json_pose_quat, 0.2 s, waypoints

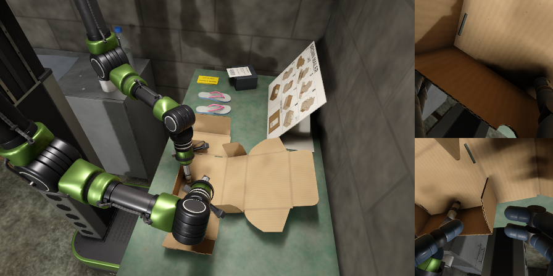R 464 -149 106, -28 33 -90, -33 -91 -23, 46, tips 0 -32 130, 12 31 131, -12 31 131. L 396 35 44, -12 33 -93, 36 -86 -35, 126, tips 0 75 146, 12 -75 146, -12 -74 146. Base. Camera 577 -500 804, -12 65 -75, 99 17 0
{"right": {"position": [0.464, -0.149, 0.106], "rotation": [0.148, -0.963, 0.147, 0.168], "gripper": 0.046, "thumb": [0.000, -0.032, 0.130], "index": [0.012, 0.031, 0.131], "middle": [-0.012, 0.031, 0.131]}, "left": {"position": [0.396, 0.035, 0.044], "rotation": [0.178, -0.965, -0.192, 0.029], "gripper": 0.126, "thumb": [0.000, 0.075, 0.146], "index": [0.012, -0.075, 0.146], "middle": [-0.012, -0.074, 0.146]}, "base": [0.000, 0.000, 0.000]}

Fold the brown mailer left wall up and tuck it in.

{"right": {"position": [0.552, -0.153, 0.118], "rotation": [0.247, -0.805, 0.442, 0.310], "gripper": 0.072, "thumb": [0.000, -0.047, 0.144], "index": [0.012, 0.045, 0.145], "middle": [-0.012, 0.045, 0.145]}, "left": {"position": [0.394, 0.038, 0.039], "rotation": [0.196, -0.962, -0.186, 0.036], "gripper": 0.117, "thumb": [0.000, 0.066, 0.149], "index": [0.012, -0.065, 0.150], "middle": [-0.012, -0.074, 0.147]}, "base": [0.000, 0.001, 0.000]}
